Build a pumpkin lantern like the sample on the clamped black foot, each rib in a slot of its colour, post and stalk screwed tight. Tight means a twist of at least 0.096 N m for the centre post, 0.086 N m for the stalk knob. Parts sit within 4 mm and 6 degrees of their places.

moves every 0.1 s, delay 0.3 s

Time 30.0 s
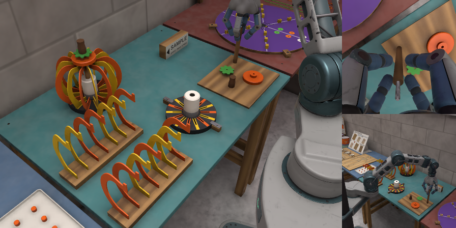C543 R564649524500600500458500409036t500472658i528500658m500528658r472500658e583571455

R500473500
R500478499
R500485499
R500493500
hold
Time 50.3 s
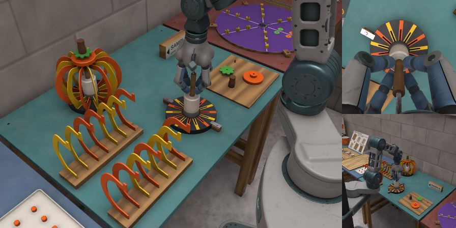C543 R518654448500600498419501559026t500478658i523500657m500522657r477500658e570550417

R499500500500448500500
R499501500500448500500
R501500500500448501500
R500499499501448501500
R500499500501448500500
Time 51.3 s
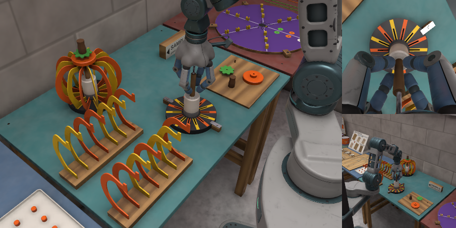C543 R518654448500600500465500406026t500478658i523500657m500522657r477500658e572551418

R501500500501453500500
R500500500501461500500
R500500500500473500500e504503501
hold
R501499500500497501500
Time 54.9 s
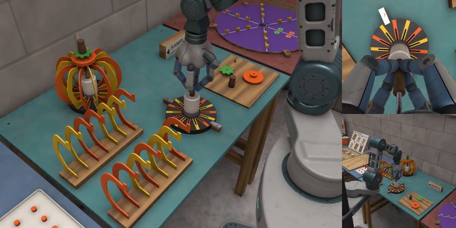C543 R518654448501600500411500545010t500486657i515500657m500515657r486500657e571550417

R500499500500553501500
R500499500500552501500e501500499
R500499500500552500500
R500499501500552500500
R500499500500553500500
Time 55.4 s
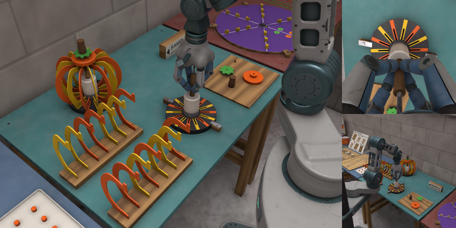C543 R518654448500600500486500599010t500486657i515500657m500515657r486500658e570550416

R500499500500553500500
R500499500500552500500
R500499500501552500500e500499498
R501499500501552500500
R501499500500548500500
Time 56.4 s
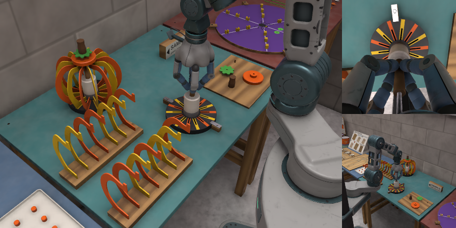C543 R517654448500600500600500490010t500486657i515500657m500515657r486500658e567549414

Rt500511494i483500490m500484491r518500490
Rt500504498i494500497m500494497r506500497
Rt500499500i501500500m500501500r499500500
Rt500497500i503500500m500503500r497500500
Rt500496500i505500500m500505500r495500500
Rt500493499i507500500m500508500r493500499
Ri505500500m500504500
Rt500497500i502500500r497500500
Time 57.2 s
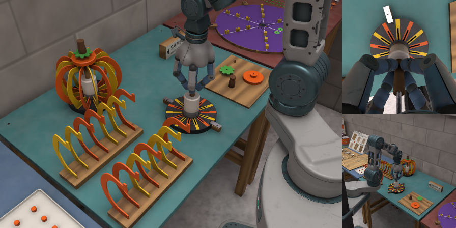C543 R518654448500600500599500485017t500482658i518500657m500518657r482500658e567549413

R500500500500498500500
R500500500500487500500
R499500500500474500500r501500500
R500500500500461500500m500500501
R500500500500452500500
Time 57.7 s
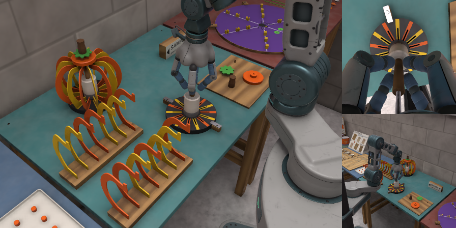C543 R518654448500600500600500492026t500477658i522500657m500523657r477500658e567549414

R500500500500449500500
R500500500500448500500
R500500500500448500500e505502505
R500500500500448500500
R500500500500448500500
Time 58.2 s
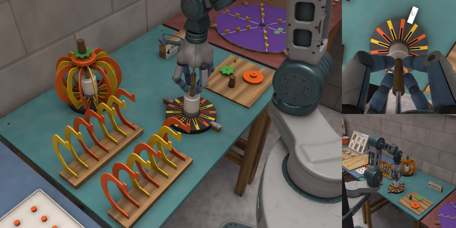C543 R518654448500600500572500570027t500477658i522500657m500523658r478500657e568549415

R500500499500447500500
R500500500500447500500
R500500500500448500500
R500500500500448500500
R500500500500448500500
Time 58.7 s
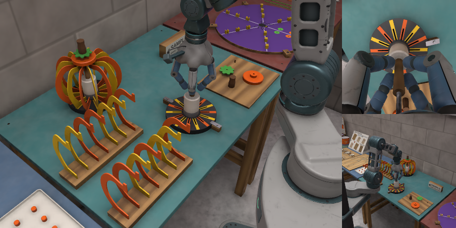C543 R518654448500600500483500598026t500477658i522500657m500523658r478500657e570550417

R500500500500448500500
R500500500500448500500
R500500500500448499500
R500500500500448499500
R500500500500448500500e504503503
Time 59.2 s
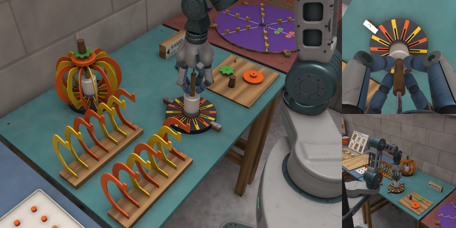C543 R518654448500600500409500542026t500477658i522500657m500523658r478500657e571550417

R500500500500448500500
R501500500500448500500
R499500500500448500500
R500500499500448500500
R501500500500448500500
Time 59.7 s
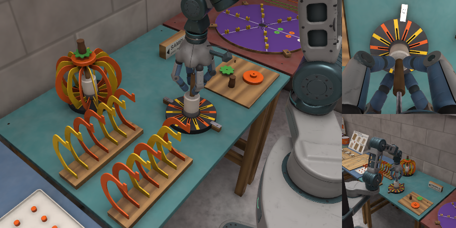C543 R518654448500600500414500449026t500477658i522500657m500523658r478500657e572551418

R500500500500447500500
R499500500500447500500
R500500500500448500500
R500500500500450500500
R500499500500456500500
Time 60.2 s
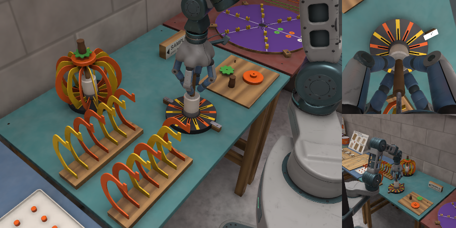C543 R518654448500600500493500400026t500477658i522500657m500523658r478500657e572552419

R500499500500466500500
R500500500500481501500
hold
hold
hold
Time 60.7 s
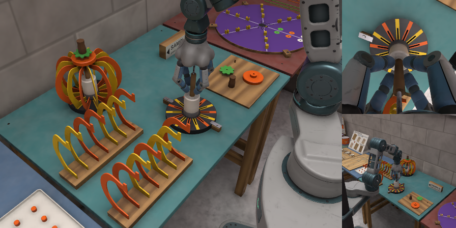C543 R518654448500600500557500418026t500477658i522500657m500523658r478500657e572552419

Rt500505500i495500500m500494500r505500500
hold
Rt500505500i495500500m500494500r505500500
Rt500505500i495500500m500494500r505500500
Rt500505500i495500500m500494500r505500500
Rt500501500i499500500m500499499r503500500
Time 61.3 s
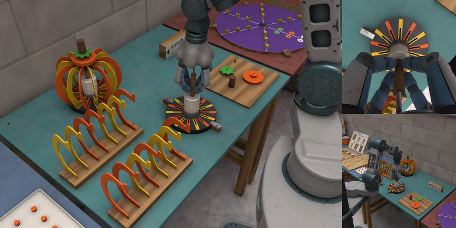C543 R518654448500600500559500419016t500482658i518500657m500517658r482500657e572552419

Rt500506496i492500495m500490494r508500495
Rt500511493i483500490m500481489r516500490
Rt500515491i477500486m500476485r522500486
Ri479500487m500477486
R500499500500507500500r521500488
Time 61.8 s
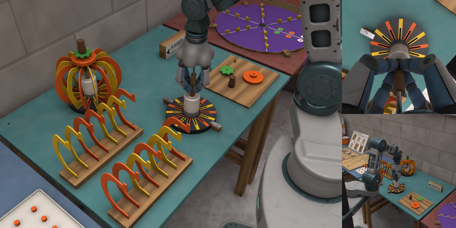C543 R518654448500600500559500419011t500485657i515500657m500515658r485500657e572552419

R500499500500519500500i479500488
R500499500500532500500e502501500
R500499500500544500500
R500499500500550500500
R500499500500552499500
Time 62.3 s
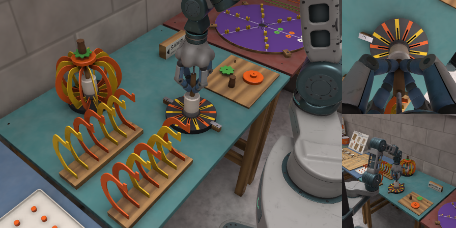C543 R518654448500600500536500407010t500486657i515500657m500514657r486500657e572552419

R500499500500552500500
R500499500500553500500
R500499500500553500500
R500499500500552500500
R500499500500552500500e501501500
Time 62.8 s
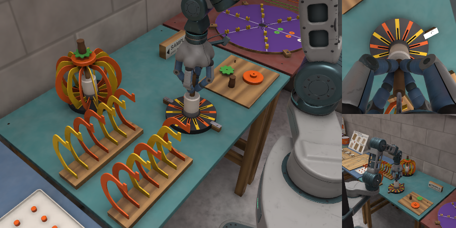C543 R518654448500600500445500417010t500486657i515500657m500514657r486500657e572551418

R500499500500552500500
R500499500500552500500
R500499500500553500500
R500499500500553500500
R500499500500552500500
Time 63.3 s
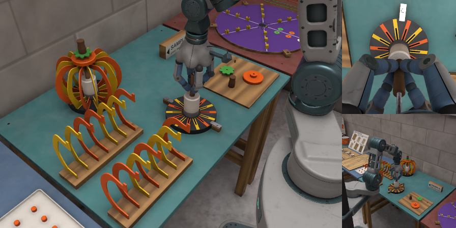C543 R518654448500600500400500508010t500486657i515500657m500514657r486500657e571551418

R500499500499552500500
R500499500499552500500
R500499500500552500500e501499500
R500498500500552500500
R500498500500552500500
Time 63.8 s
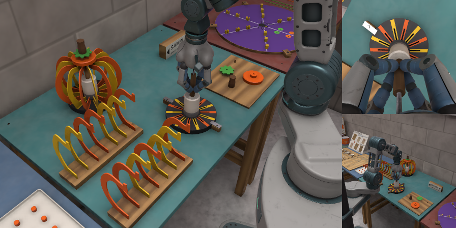C543 R518655448500600500450500586010t500486657i515500657m500514657r486500657e570550417

R500499500500553500500
R500498500500553500500
R500498500500552500500
R500499500500552500500
R500498500501552500500e500499498
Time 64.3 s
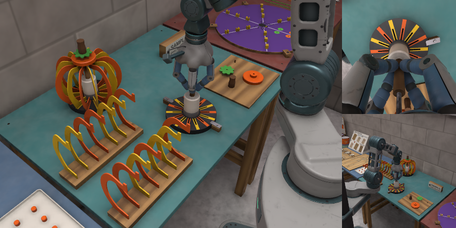C543 R518655448500600500534500594010t500486657i515500657m500514657r486500657e569550416

R500498500500552500500
R500498500500552500500
R500498500500548500500
R500498500501540500500
R500498500501527500500
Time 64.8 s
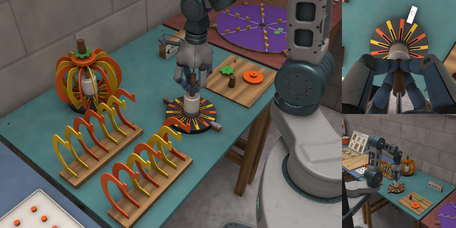C543 R518655448500600500597500526010t500486657i515500657m500514657r486500657e568549415

R500498500500512500500
Rt500513493r521500487
hold
hold
hold
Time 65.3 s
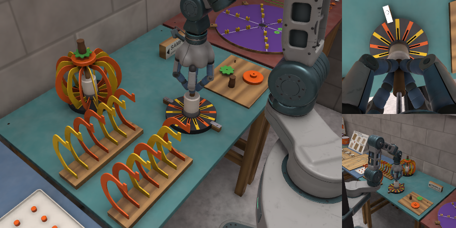C543 R518655448500600500599500485010t500486657i515500657m500514657r486500657e567549414

hold
R500497500
R500496500
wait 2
Rt500507497i489500494m500488494r511500494
Rt500499500i500500499m500499500r501500500
Rt500498500i502500500m500502500r498500500
Rt500496500i504500500m500504500r496500500
Rt500494500i506500500m500506499r494500499
Rm500506499
